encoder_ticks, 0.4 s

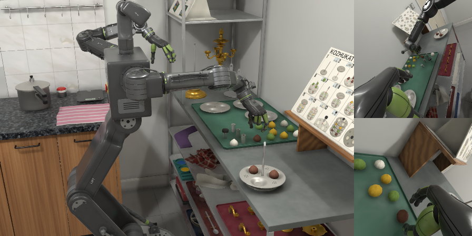R joints 92 0 -116 59 70 -87 120, 601 -65 71, 1 -4 -100, 56 -83 4, 48, tips 15 15 124, 24 78 125, 6 79 125, -10 40 66, -22 38 59. L joints 78 129 -54 134 140 -65 -36, 232 345 313, 11 -11 -99, -72 67 -16, 96, tips 15 12 123, 21 -106 124, 4 -106 125, -13 -107 122, -28 -104 102. Torso joints 454. Base. Camera -121 -1633 800, 20 91 -37, 98 -22 -1
3092,2047,731,2724,2843,1058,3408,48,15,15,124,24,78,125,6,79,125,-10,40,66,-22,38,59,2935,3514,1437,3567,3643,1312,1644,96,15,12,123,21,-106,124,4,-106,125,-13,-107,122,-28,-104,102,454,0,0,2048

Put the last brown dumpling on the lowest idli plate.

3084,2048,729,2720,2837,1067,3410,48,15,15,124,24,79,125,6,79,125,-10,40,66,-21,39,58,2935,3514,1436,3567,3643,1312,1643,96,15,12,123,21,-106,124,4,-106,125,-13,-107,122,-28,-104,102,454,0,0,2048
